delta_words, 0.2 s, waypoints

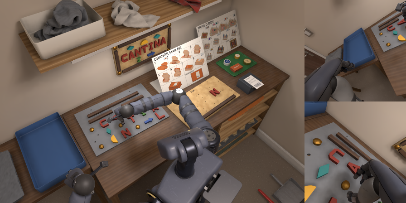R -229 1184 845, 2 100 -2, -54 2 84, 21, tips 15 22 124, 15 72 126, 6 43 74, -10 40 66, -21 39 59. L -326 994 384, 0 100 0, 74 0 -67, 96, tips 15 12 123, 21 -106 124, 4 -106 125, -13 -107 122, -28 -104 102. Base. Camera 1246, -2 76 65, 100 3 0

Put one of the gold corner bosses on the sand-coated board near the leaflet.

R left 5 down 8 near 1 tipaway 1 tipleft 1 open 1t500500500i499500500m500500500r500500500l501501500 L right 1 up 1 away 1 B500500500
